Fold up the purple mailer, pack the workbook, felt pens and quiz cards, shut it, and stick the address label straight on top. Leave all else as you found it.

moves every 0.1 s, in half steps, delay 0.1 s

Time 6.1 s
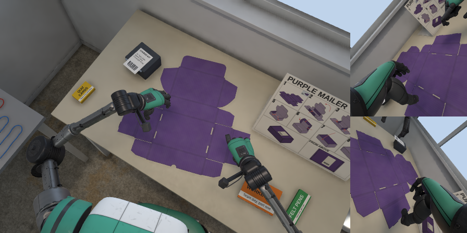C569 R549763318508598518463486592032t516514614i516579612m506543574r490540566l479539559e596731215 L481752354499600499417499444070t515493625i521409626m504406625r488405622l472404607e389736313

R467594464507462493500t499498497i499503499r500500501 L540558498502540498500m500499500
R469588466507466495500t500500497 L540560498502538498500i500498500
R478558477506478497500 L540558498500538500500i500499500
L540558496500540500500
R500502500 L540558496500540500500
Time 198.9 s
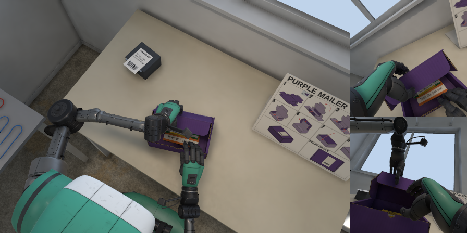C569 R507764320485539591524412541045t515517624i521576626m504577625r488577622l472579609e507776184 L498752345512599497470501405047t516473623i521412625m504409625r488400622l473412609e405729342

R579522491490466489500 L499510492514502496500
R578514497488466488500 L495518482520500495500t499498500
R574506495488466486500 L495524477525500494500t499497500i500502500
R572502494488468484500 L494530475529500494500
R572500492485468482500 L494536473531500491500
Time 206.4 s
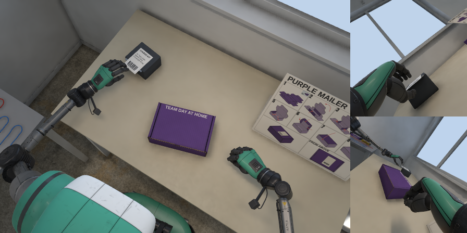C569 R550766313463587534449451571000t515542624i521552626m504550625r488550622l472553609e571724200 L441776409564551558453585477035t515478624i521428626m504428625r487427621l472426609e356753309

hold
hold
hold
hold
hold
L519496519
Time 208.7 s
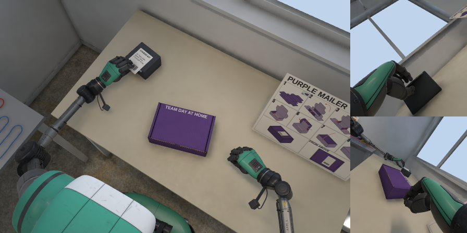C569 R550766313463587534449451571000t515541623i521551625m504550625r488550622l472553609e571724200 L448778417564547561455587480013t515468624i521441626m504439626r487438621l472436609e367759314

Lt500495500i500501499m500506499r500505500l500505500
Lt500495500m500506500r500505500l500505500
Lt500495500m500505500r500505500l500505500
Lt500495500m499500500r500505500l500504500
Lt500498499i500501500m500502499r500505500l500505500
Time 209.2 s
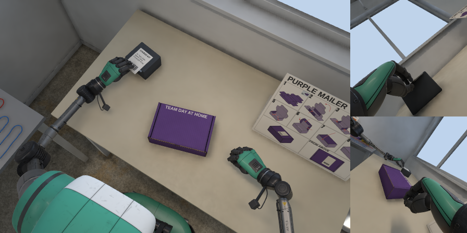C569 R550766312463587534449451571000t515541623i521551625m504550625r488550622l472553609e571724200 L448778417564547561455587480002t515462625i521443625m504446626r487446622l472444609e367759314

Lt500493497i500504499m500504498
Lt501488495i500507498m500507497
Lt501485494i500508497
L500498502t501487495m501507496r501502499
L500474502i499508497r501503499
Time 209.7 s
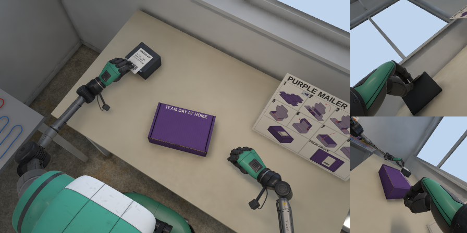C569 R550766312463586534449451571000t515541623i521551625m504550625r488550622l472553609e571724200 L448778417564547561455587480000t515458623i521444625m503446626r487450622l472449609e367759314

L503446504t501489496m501507497r501502499
L505426505
L505420505m500505498
L502416502
L495414493
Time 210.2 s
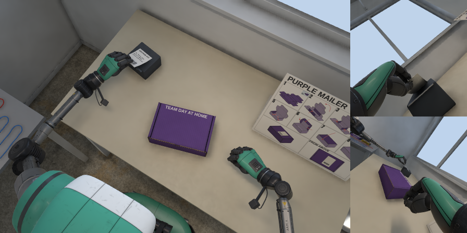C569 R550766313463587534449451571000t515541623i521551625m504550625r488550622l472553609e571724200 L449765419564547561455587480000t515457623i520445625m504448625r488453621l472449609e363753316

L479420469
L467438440
L458466417
L454490406
L450508402e446508405
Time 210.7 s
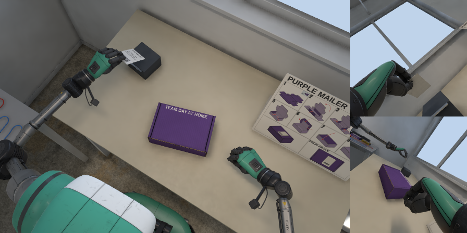C569 R550766313463586534449451571000t515541623i521551625m504550625r488550622l472553609e571724200 L443748408564547561455587480000t515457623i520445625m504448625r488453621l472449609e350745310

L450516408
L465514442
L485506478
L498502498
hold
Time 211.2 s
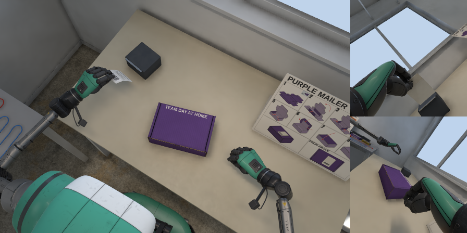C569 R550766312463586534449451571000t515541623i521551625m504550625r488550622l472553609e571724200 L434750391564547561455587480000t515457623i520445625m504448625r488453621l472449609e341746292

hold
hold
hold
L500500498
Lt501491497i500508497
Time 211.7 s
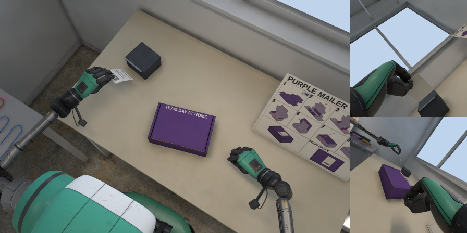C569 R550766313463587534449451571000t515541623i521551625m504550625r488550622l472553609e571724200 L434750391564547561455587480000t515457623i520445625m504448625r488453621l472449609e341746292

hold
hold
B500498502
B498492508
B495482516
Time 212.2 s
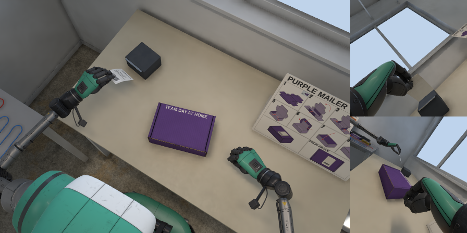C569 R550766313463587534449451571000t515541623i521551625m504550625r488550622l472553609e571724200 L434751391564547561455587480000t515457623i521445625m504448625r488453621l472449609e341746292

B493472525
B491463533
B490457539
B488452544
L500500500 B488449547
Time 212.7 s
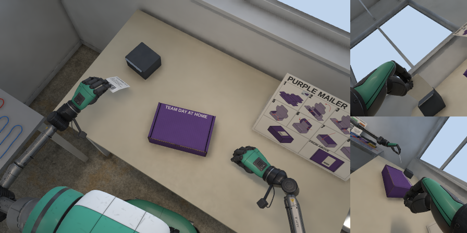C569 R554766312460587530443451566000t515541623i521551625m504550625r488550622l472553609e585724202 L431751379558547567457587476000t515457623i521445625m504448625r488453621l472449609e348746272

B488448548
B489449546
B489452543
B490457538
B491465532
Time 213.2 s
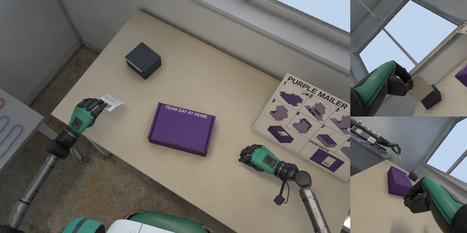C569 R561766312456586524433451556000t515541623i521551625m504550625r488550622l472553609e609724209 L429750358546547575462587469000t515457623i521445625m504448625r488453621l472449609e364746240

B493474524
B495483516
hold
hold
hold
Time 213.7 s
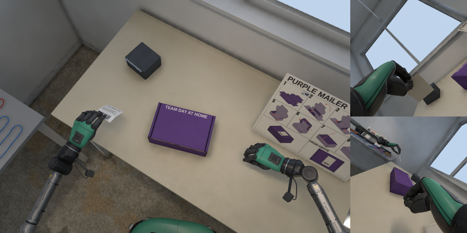C569 R564766312454586520429450550000t515541623i521551625m504550625r488550622l472553609e620724213 L430750349541547578464587466000t515457623i521445625m504448625r488453621l472449609e373746225

hold
hold
R499500504500500498500 L510498499
R474498532494498489500 L544498496502498500500
R447496564491496477500 L582498492502496500500
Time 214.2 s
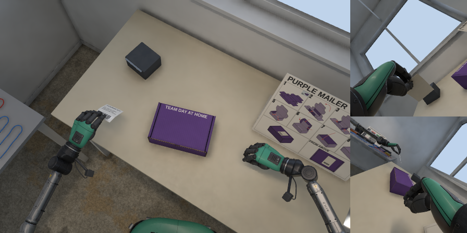C569 R563766313455587520429452551000t515541623i521551625m504550625r488550622l472553609e620726215 L430751349541547578464587466000t515457623i521445625m504448625r488453621l472449609e374748226

R432492587490496471500 L607496489502494500500i500509497m500505498
R430492589489498469500 L611496488502494500500
R430492587489498467500 L613494486504494499500
R429490585489498467500 L613494486504494497500
R431492585489498467500 L613494486502494498500
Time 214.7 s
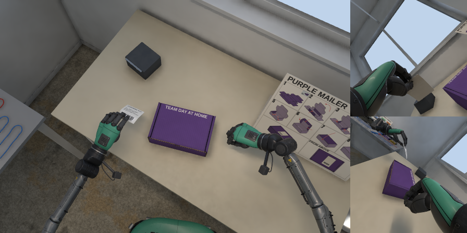C569 R549765331475596510419473551000t515541623i521551625m504550625r488550622l472553609e611734239 L454750347537545581466588466000t515458623i521446625m504448626r488453621l472449609e384762229

R435494578490498471500 L611494488502494500500m501506497
R457496551495498480500 L611494488504494499500
L613494486504494499500
L615494483502494498500
L615492485502496500500e616536505
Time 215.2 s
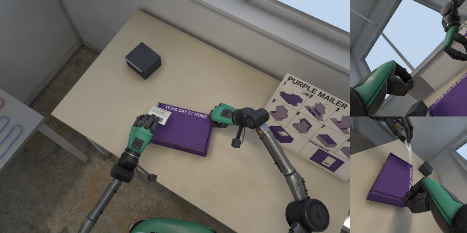C569 R537764346494600503414493551000t515541623i521551625m504550625r488550622l472553609e597732261 L482749345533543584469589467000t516458623i521446625m505448626r488453621l472449609e409779234

R500500500500500500500 L613496488502496500500e619526499
L604496489504496499500e616516491
L568496492502496498500e579508489
Le530502496
R500498498 L502498498
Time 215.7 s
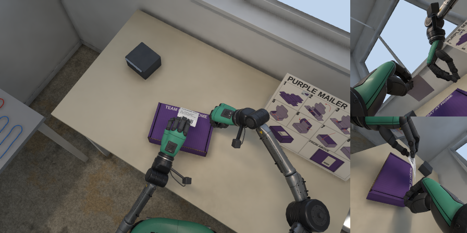C569 R537764346494600504414493551000t515541623i521551625m504550625r488550622l472553609e597732261 L508747342529541586471590467000t516458623i521446625m505448626r488453621l472449609e438785234

hold
hold
R492502503 L497530496
R485502506 L497560494498500500500
R479502507 L495574491494500503500
